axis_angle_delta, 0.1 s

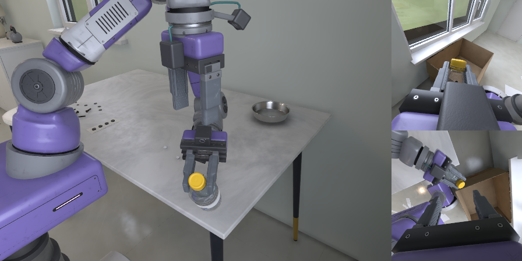R 366 262 321, 0 0 -100, 98 -20 0, 70. L 372 254 165, 48 -82 -30, -86 -51 0, 34. Camera 645 -51 510, -58 65 -48, 76 64 -5

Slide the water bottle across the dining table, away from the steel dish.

right position: -0.1 0.1 0.0; rotation: 0.01 -0.05 1.00 0.2
left position: -0.6 1.7 0.9; rotation: -0.80 -0.51 0.32 6.2; gripper: 2.8
